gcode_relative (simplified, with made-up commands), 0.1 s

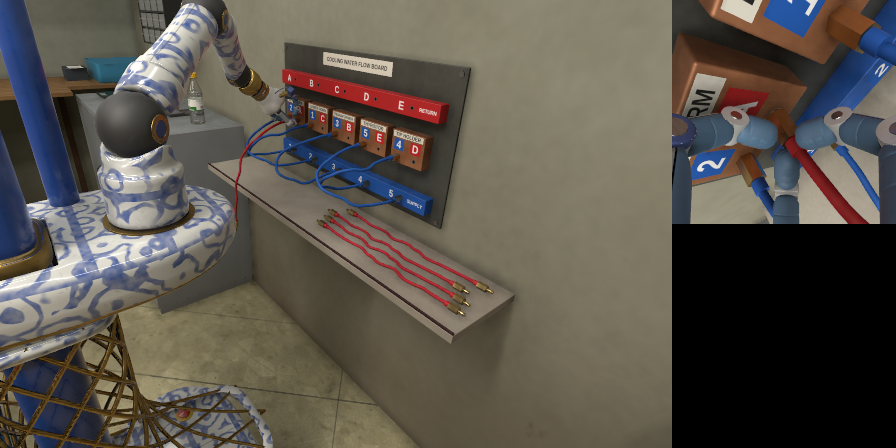R 649 424 1001, 79 1 -61, -61 -2 -79, 15, tips 0 -14 130, 13 10 130, -13 10 131. Base. Camera -92 -741 1314, 56 69 -46, 79 -61 4

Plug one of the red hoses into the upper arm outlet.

G91 G1 X0.0 Y0.0 Z0.0 A0.0 B0.0 C0.0 S0.0
